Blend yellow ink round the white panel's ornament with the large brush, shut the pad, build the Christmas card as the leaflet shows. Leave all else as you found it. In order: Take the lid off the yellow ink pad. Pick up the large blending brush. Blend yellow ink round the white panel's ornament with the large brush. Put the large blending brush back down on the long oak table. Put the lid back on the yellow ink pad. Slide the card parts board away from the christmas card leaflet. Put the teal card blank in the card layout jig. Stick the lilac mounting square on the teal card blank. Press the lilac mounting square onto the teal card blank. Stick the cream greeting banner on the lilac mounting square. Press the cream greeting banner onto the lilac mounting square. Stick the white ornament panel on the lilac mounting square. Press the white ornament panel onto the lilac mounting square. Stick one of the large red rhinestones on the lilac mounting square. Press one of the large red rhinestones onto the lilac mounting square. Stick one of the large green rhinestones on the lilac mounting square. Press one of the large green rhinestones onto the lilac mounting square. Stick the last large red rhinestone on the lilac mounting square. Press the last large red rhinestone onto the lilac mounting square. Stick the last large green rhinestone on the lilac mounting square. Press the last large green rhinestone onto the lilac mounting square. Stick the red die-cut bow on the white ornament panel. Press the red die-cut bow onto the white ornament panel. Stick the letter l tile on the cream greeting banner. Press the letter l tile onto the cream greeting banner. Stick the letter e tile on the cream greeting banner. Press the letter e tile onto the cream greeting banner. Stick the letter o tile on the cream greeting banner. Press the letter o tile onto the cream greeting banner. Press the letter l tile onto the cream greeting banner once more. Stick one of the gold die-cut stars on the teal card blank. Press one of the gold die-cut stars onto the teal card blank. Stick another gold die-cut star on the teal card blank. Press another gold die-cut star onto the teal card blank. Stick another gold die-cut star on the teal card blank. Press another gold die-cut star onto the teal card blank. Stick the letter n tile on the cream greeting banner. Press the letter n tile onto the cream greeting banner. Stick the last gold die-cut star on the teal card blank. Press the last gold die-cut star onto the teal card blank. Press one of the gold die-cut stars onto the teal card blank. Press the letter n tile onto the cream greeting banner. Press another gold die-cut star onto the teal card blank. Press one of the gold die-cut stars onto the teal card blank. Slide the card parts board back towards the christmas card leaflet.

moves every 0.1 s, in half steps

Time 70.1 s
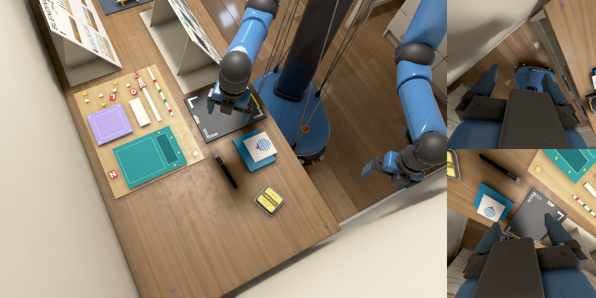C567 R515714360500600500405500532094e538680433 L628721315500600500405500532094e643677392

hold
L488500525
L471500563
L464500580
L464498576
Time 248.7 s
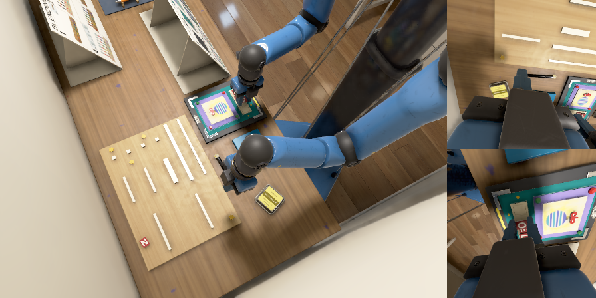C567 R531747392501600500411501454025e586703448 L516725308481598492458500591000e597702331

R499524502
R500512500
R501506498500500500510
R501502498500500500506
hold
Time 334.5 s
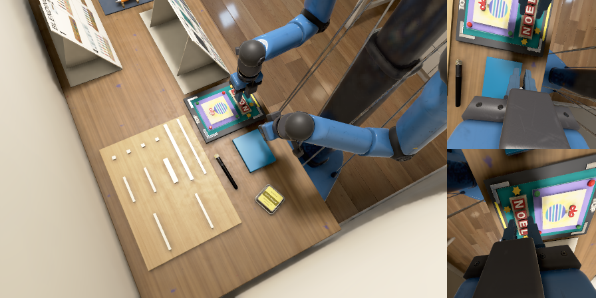C567 R531744393500600501411500455026e587703448 L547738363478588541589500546012e637704337

R533514427
R529518438
R523516455
R514510471
R507506486
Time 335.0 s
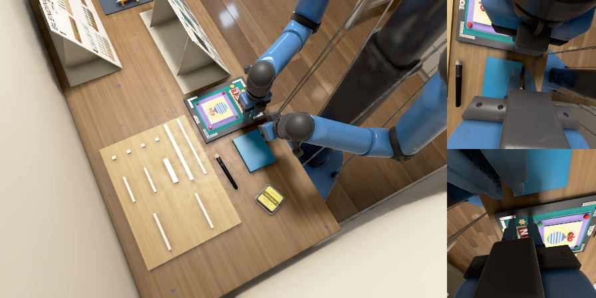C567 R537748380500600501411500455026e580704446 L546738363479588541589500546012e637704337

hold
hold
hold
hold
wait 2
R500508500
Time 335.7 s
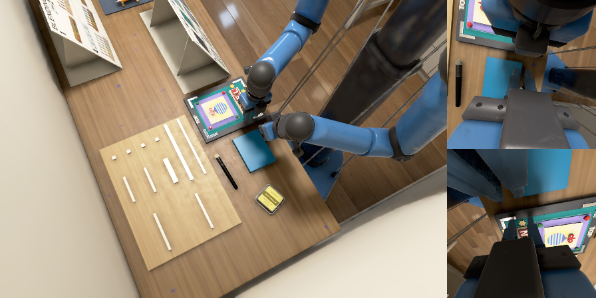C567 R537748380500600500411500455026e579704446 L547738363478588541589500546012e637704337

R502518501
R501516503500498500500
R502510501
hold
R500502500
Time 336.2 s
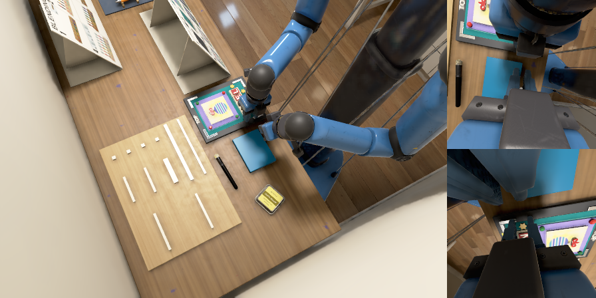C567 R538751380500600500411500454026e580704447 L547738363479588541589500546012e637704337

R500500500500500500490
hold
hold
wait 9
R500500500500500500506
hold
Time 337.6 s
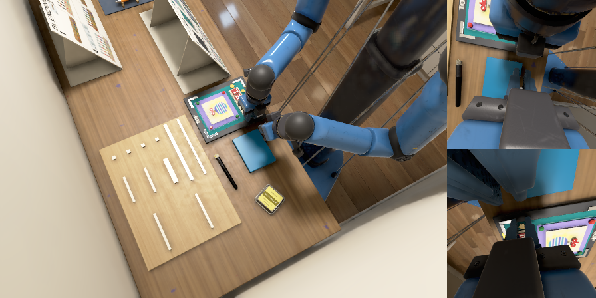C567 R538751380500600500411500454018e580704447 L547738363478588541589500546012e637704337

hold
hold
hold
hold
R499496502
R498488504
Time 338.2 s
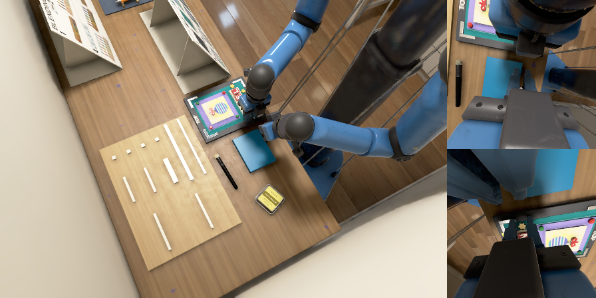C567 R538751380500600500411500454024e580704447 L547738363479588541589500546012e637704337

R498488504500500500484
hold
R500498500
hold
hold
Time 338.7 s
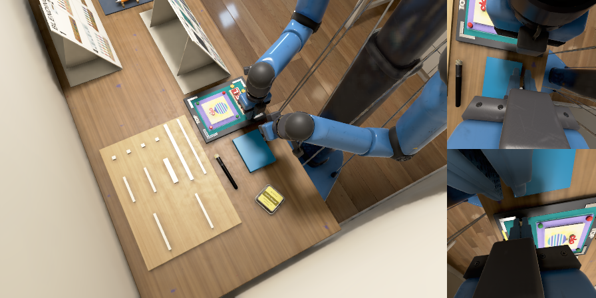C567 R537750380500600500411500454005e580704447 L547738363479588541589500546012e637704337

hold
R500504500
R500512500
R502514501
hold
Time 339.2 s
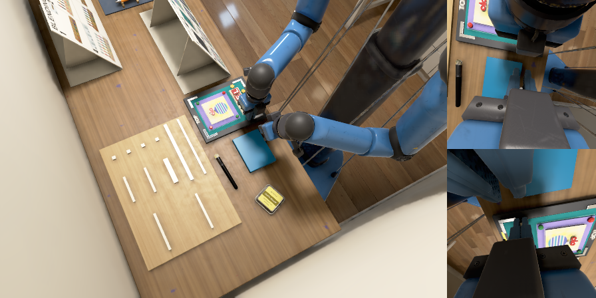C567 R537751380500600500411500454005e580704447 L547738363478588541589500546012e637704337

hold
hold
R492478494501510498520
R478454482498524499500
R452460458498550499500
R431484438498576499500
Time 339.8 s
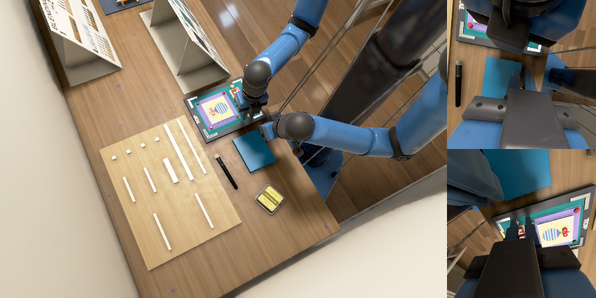C567 R532744376501600499404500473025e576705440 L547738363478589541589500546012e637704337

R423496432500586500500
R424496432500588500500
R430496435497588501500
R435496438497588501500
R440496441499588502500
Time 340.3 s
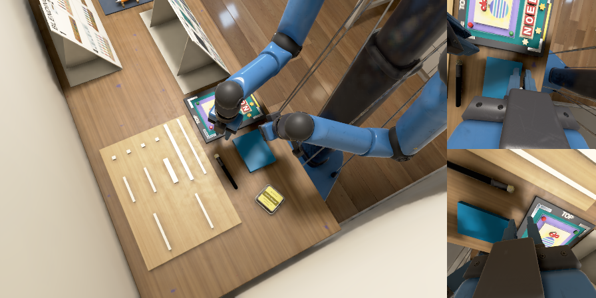C567 R512744357500600498416501554025e560704419 L546738363478589541589500546012e637704337

R442496442498588504500
R446496443498588504500
R450496448499588502500
R456498451499588502500
R460498451500588504500
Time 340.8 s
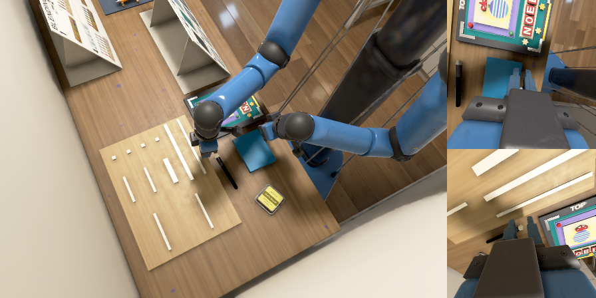C567 R498743342497600500485500599025e548697404 L546738363478589541589500546012e637704337

R465496453500588504500
R471494456499588502500
R473496460499588502500
R477496461501586503500
R483496467501576503500
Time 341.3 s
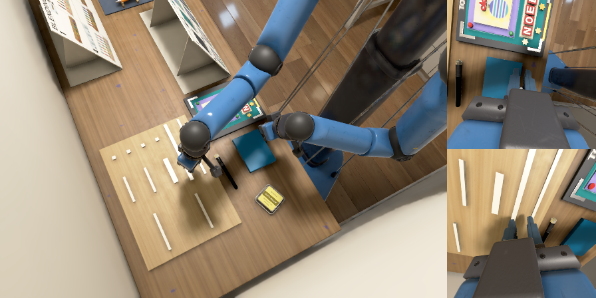C567 R490742330496600504563499577025e540689391 L547738363478589541589500546012e637704337

R488498471501564503500
R492498480500548500500
R496498487500530500500
R498498495499514502500
hold
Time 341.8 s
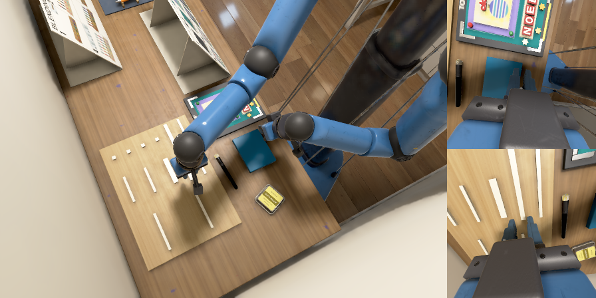C567 R487742325497600507588499547025e536684386 L547738363479588541589500546012e637704337

R500498500500500500500
R500500500
hold
R502506501
R504532500
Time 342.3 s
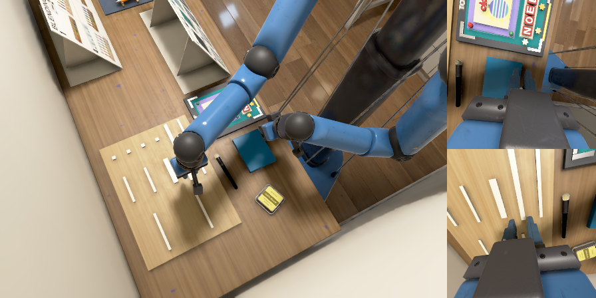C567 R487742325497600506588499547025e536684386 L547738363479588541589500546012e637704337

R504556500
R504550500
R503528499
R500514500
R498508499
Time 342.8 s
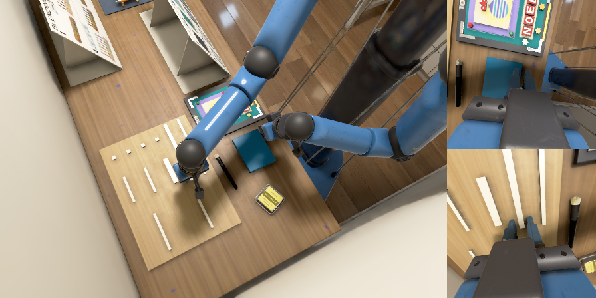C567 R488753325497600507588499547025e536683385 L546738363479588541589500546012e637704337

R500504500
hold
R500500500499500502481
hold
hold
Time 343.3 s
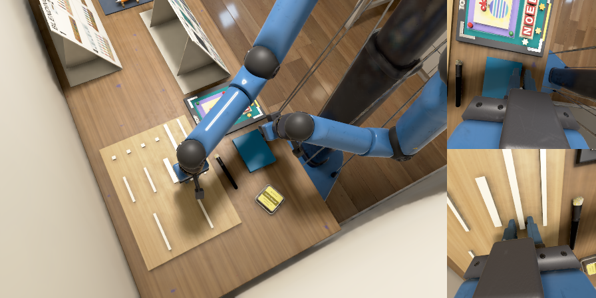C567 R488753324497600506588500547025e537683385 L547738363479588541589500546012e637704337

hold
hold
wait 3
R495500509
R490500520
R485500530
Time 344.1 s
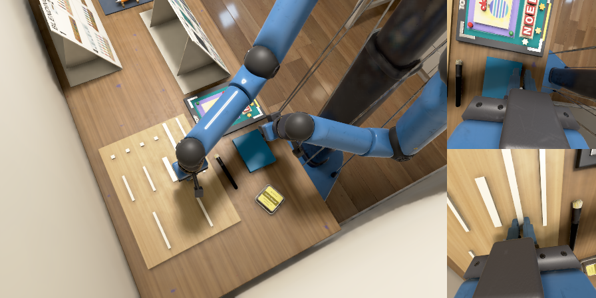C567 R487753326496600506588500547012e537684387 L547738363478588541589500546012e637704337

R481500537
R475500545
R473500549500502500500
R472500551
R472500551
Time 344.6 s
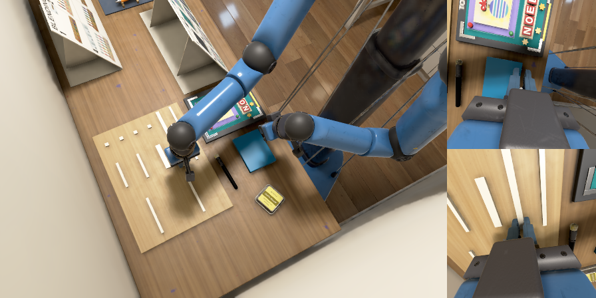C567 R480753338497600506588500547012e536689394 L547738363478588541589500546012e637704337

R474500552
R472500551
R472500551
R471500553
R472500551
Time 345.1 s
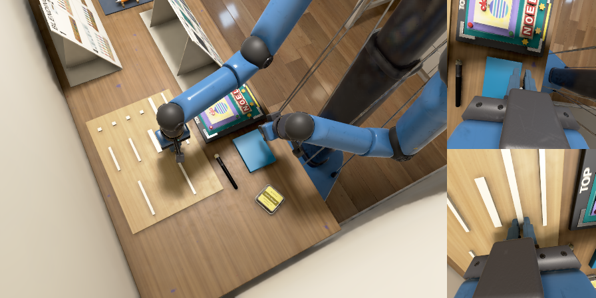C567 R473753352497600506588500547012e535691401 L547738363478588541589500546012e637704337

R473500549
R475500550
R475500550
R473500549
R473500549
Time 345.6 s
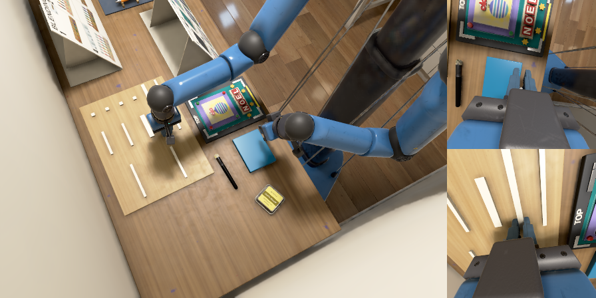C567 R465753365497600506588500547012e533693407 L547738363478588541589500546012e637704337

R475500545
R477500540
R482500531
R488500523
R494500512
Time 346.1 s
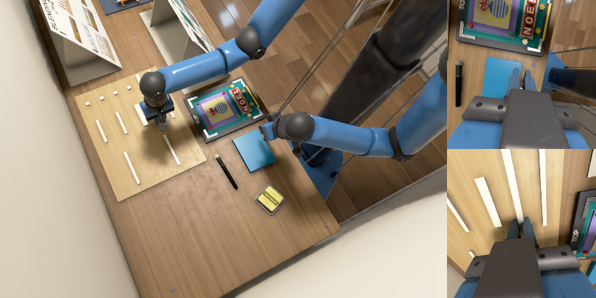C567 R460753375497600506588500547012e531693411 L547738363478588541589500546012e637704337

hold
hold
R499500502500502500513
hold
hold
R500500500
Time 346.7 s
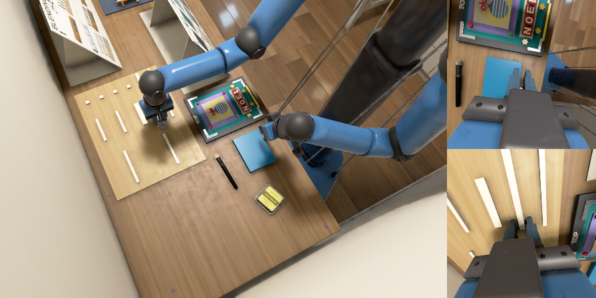C567 R459754376497600506589500547025e531693411 L547738363479588541589500546012e637704337

R501494498 L498496495500500500540
R502468496 L493480470500500500540
R505442491500500500540 L488464444500500500540
R517434466502500501540 L488460440500500500540
R528440440502500501531 L490466448500500500540
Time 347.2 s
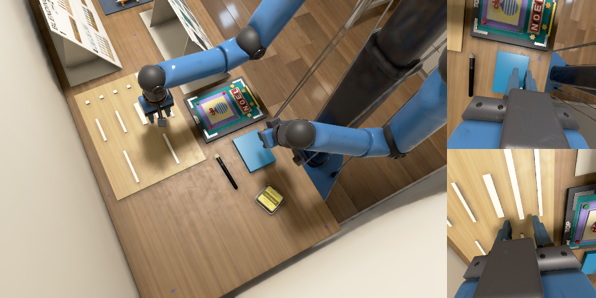C567 R460745374497600506589500546046e532693410 L545733355478588542589500546014e632705339

R533452434 L493476461500500500540
R531464439 L495484475500502500534
R523474455 L497492487
R514482471
R508492488
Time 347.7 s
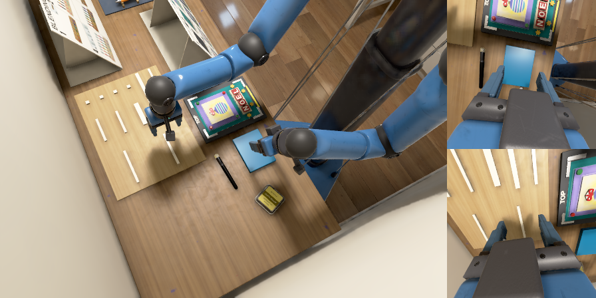C567 R468734359496600507589500546070e532691403 L543728347479588542589500545070e628705339

hold
R500500500
hold
hold
hold
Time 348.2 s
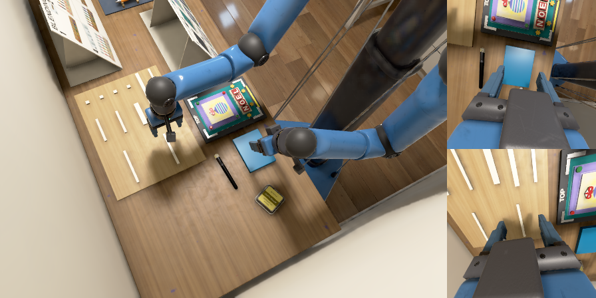C567 R468734358496600506589500546070e532691403 L543728347479588542589500545070e628705339

hold
hold
hold
hold
hold
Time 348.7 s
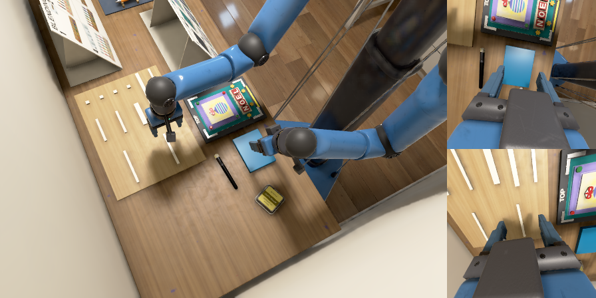C567 R468734358496600506589500546070e532691403 L543728347479588542589500545070e628705339

done
